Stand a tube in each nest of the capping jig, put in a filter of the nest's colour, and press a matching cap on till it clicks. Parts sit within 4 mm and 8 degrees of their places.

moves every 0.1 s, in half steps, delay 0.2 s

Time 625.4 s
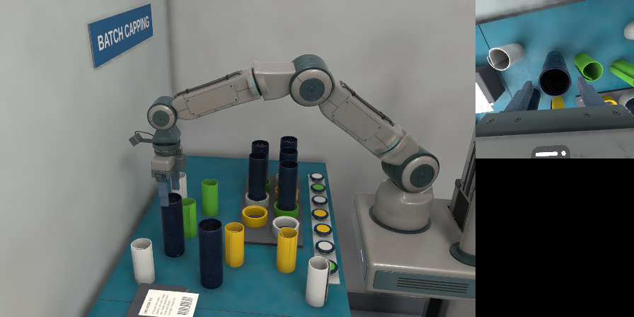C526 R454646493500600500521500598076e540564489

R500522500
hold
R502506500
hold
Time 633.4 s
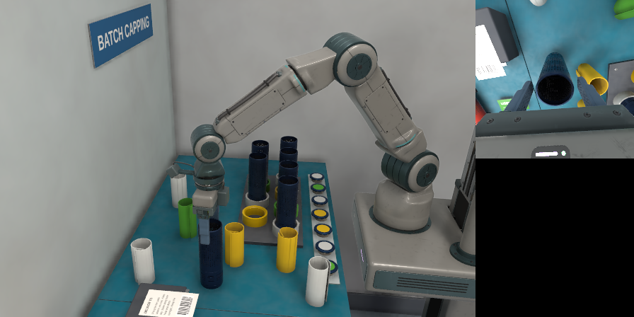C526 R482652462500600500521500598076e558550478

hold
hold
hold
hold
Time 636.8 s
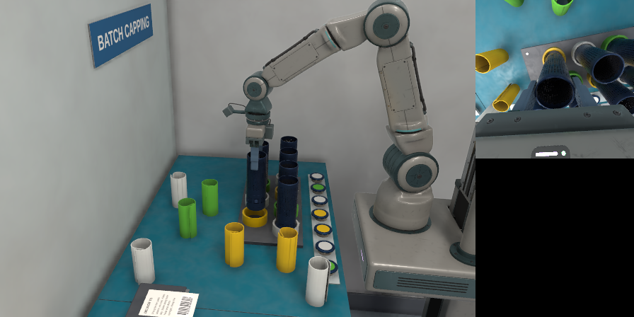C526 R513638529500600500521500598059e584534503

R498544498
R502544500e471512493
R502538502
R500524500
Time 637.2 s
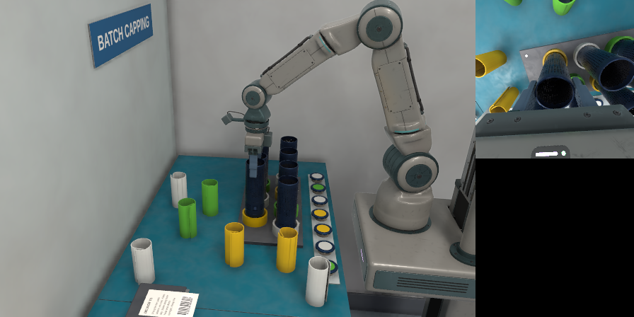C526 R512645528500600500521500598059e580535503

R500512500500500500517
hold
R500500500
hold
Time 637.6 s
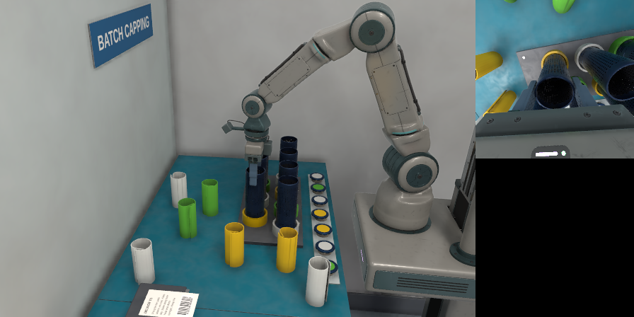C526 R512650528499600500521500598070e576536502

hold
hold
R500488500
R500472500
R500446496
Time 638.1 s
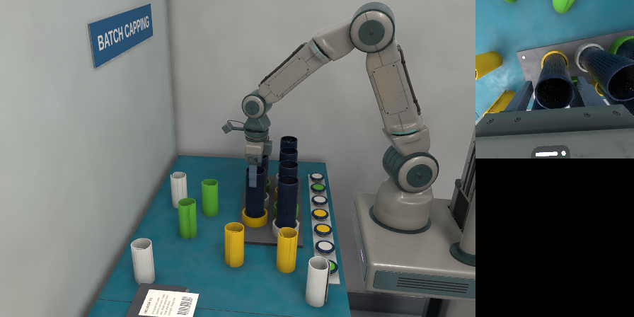C526 R512650528500600500521500598076e576536502

R497428490500500500491
R493428477
R488442463
R481466444
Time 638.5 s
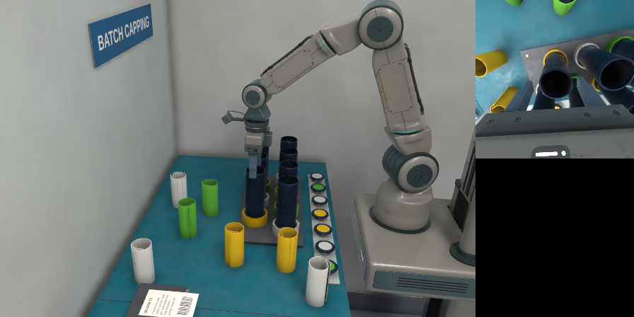C526 R512641527499600500521500598067e582534502

R473486427
R471510411
R466526403
R466540401
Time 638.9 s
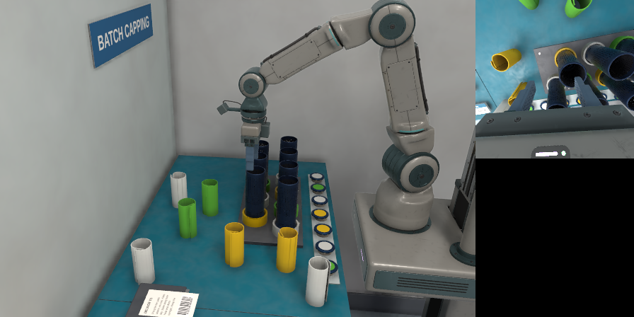C526 R508633517499600500521500598067e585533499

R468548405
R469556411
R472560419
R478562434
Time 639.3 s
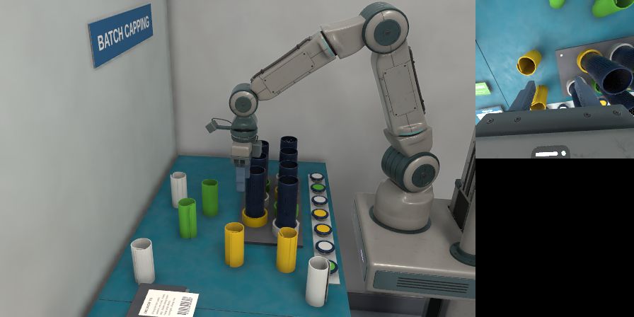C526 R503639500500600500521500598067e578536494

R484558454500500500500
R491544475
R497530490
R500516498
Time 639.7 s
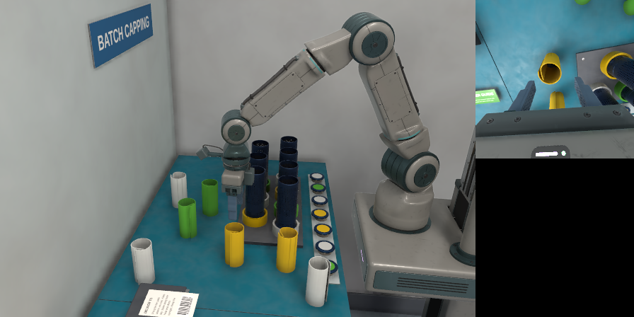C526 R498651485500600500521500598067e569541487

hold
hold
hold
R500512500
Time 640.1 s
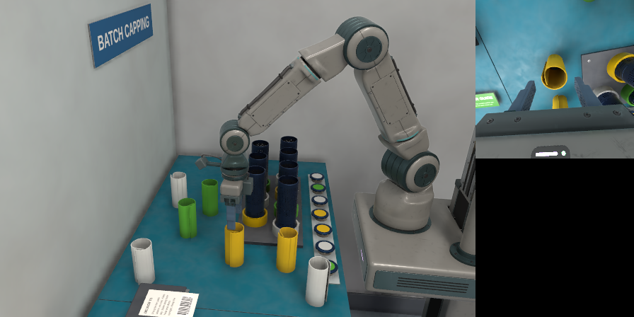C526 R497656483500600500521500598067e566543486

R500526500
R500534498
R500532500
R500520500
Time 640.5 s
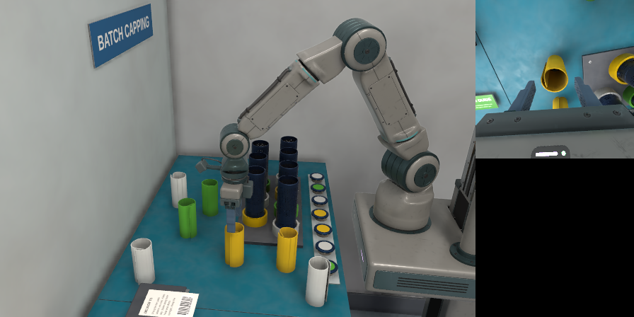C526 R497660483500600500521500598067e565543486

R500510500
hold
hold
R500500500500500500460
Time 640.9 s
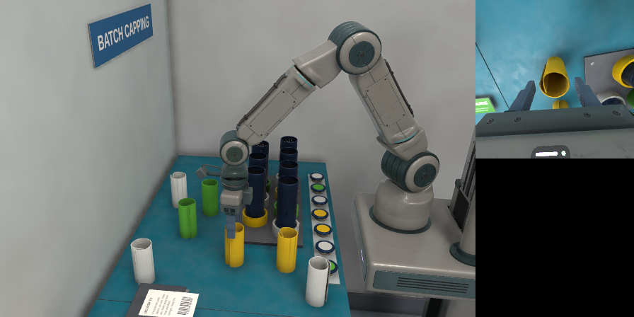C526 R497663483500600500521500598067e562545486

hold
hold
hold
hold
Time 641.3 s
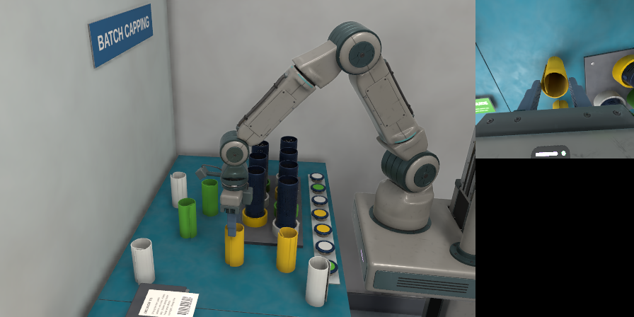C526 R497663482500600500521500598045e562545485

hold
hold
hold
hold
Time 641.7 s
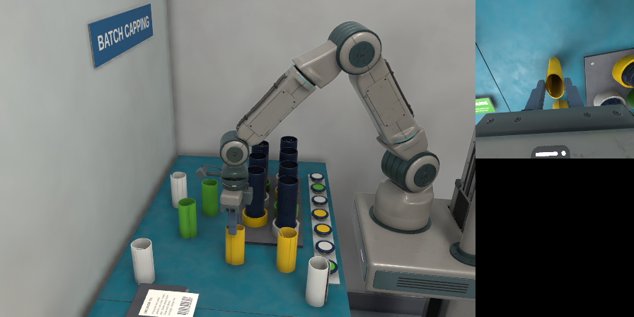C526 R497663482500600500521500598032e562545485

R500500500500500500495
R500494500
R500480500
R502456502500500498500
R502430504500500496500
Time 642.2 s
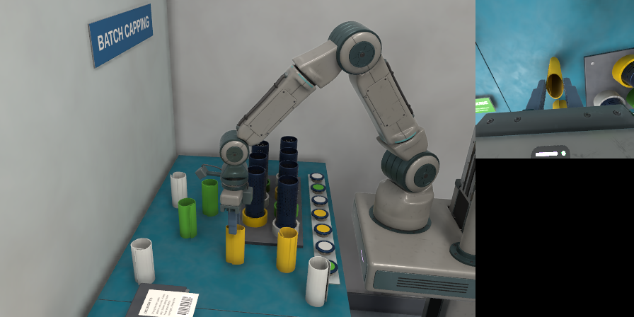C526 R497663482500600500521500598030e562545485

R503410510497500494500
R506398515497500494500
R507394525499500494500
R510394533499500494500
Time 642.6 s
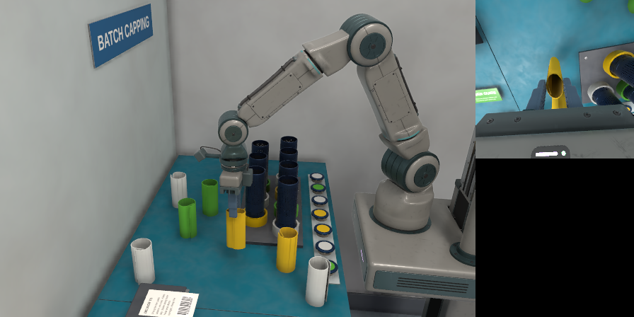C526 R497651483502600499521500598029e568541488

R512400547499500494500
R515408559499500494500
R518418568499500494500
R519428578499500494500
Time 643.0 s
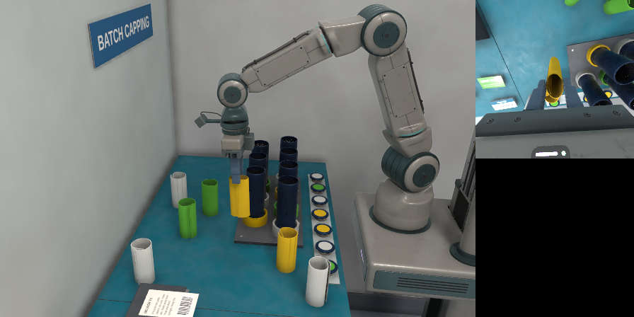C526 R499627491506600498521500598029e577537492

R521438588499500494500
R524448596499500494500
R524458596499500494500
R523468594499500494500
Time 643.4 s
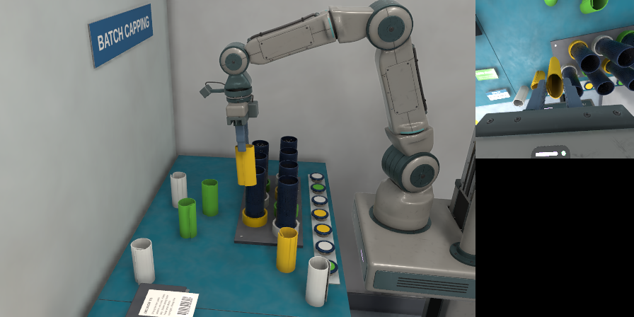C526 R503614505509600498521500598029e582534497

R522484582499500494500
R518504564
R511518543500500496500
R505524522
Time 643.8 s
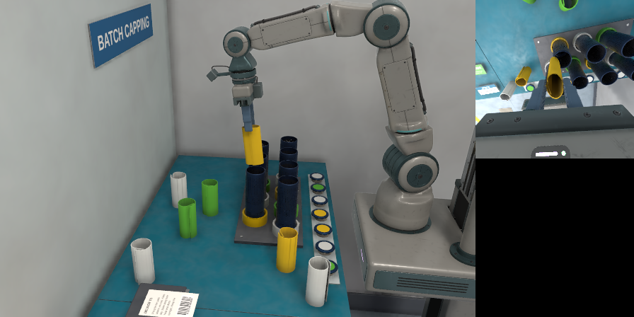C526 R507608523513599497521500598029e583534501

R501518508500500498500
R500510502
hold
hold
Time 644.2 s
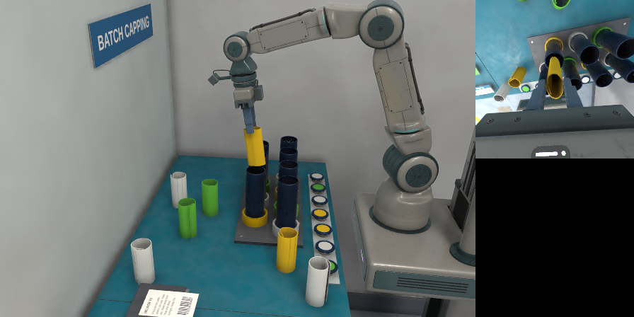C526 R509612529515599496521500598029e582534503

hold
R498508500
R498518500
R498522500
R498518500
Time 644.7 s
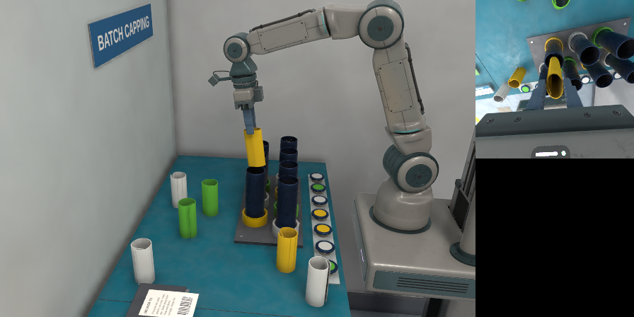C526 R509613529515599496521500598029e581535503

R496514500e489504493
R492514503
R496514500500500502500
R504514500501500508500
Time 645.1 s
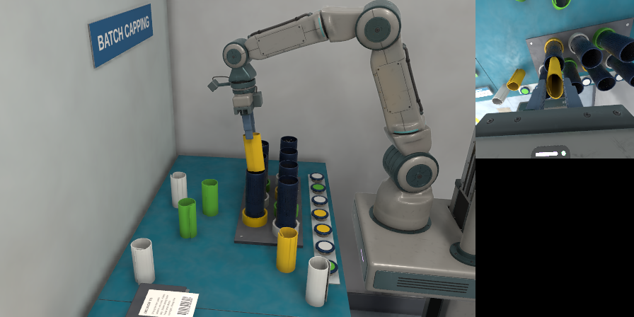C526 R508617529515599496521500598029e580535502

R518522496504500516500
R523532493505500522500
R522552495504500520500
R512570499504500514500
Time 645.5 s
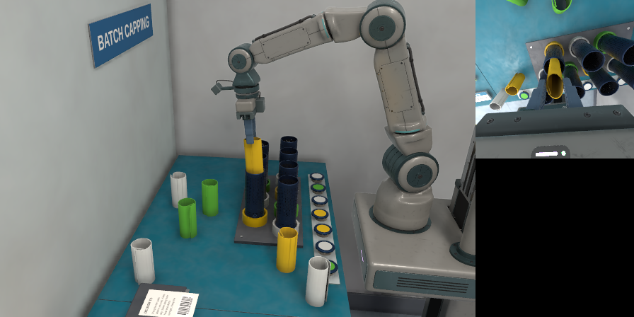C526 R510621529508600498521500598029e582534502

R504582500
R502582498500500502500
R502562500
R500540500500500500538
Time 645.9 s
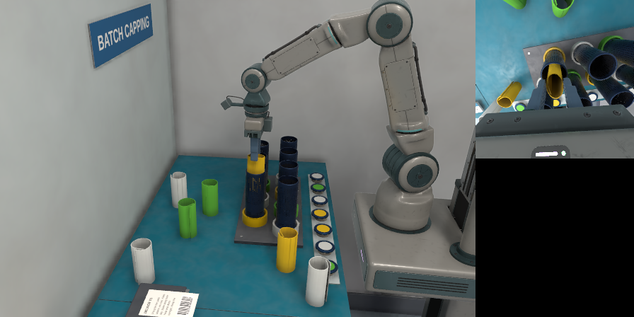C526 R512635529500600500521500598029e586533502

R500518502500500500500
R500506500
hold
hold
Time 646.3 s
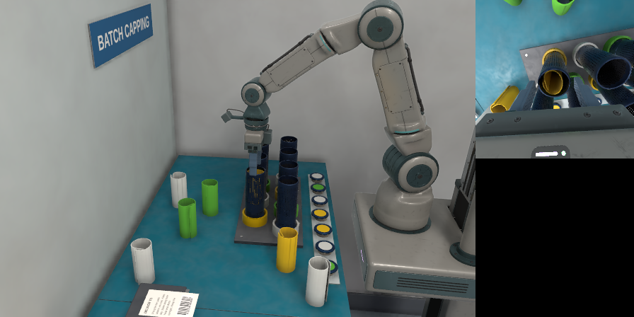C526 R512642529500600500521500598067e581535502

hold
hold
hold
R498488498
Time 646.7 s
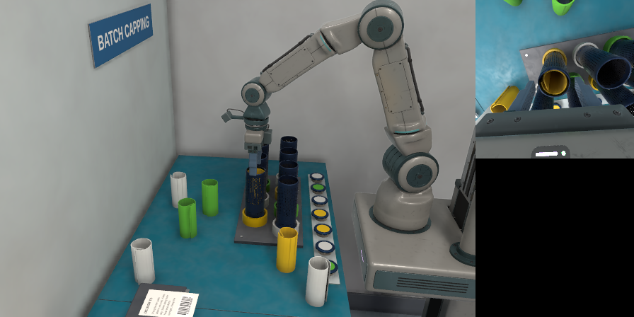C526 R512642528500600500521500598067e581535502

R493474495
R478468481500500502500
R457474463
R435486443
R419496431
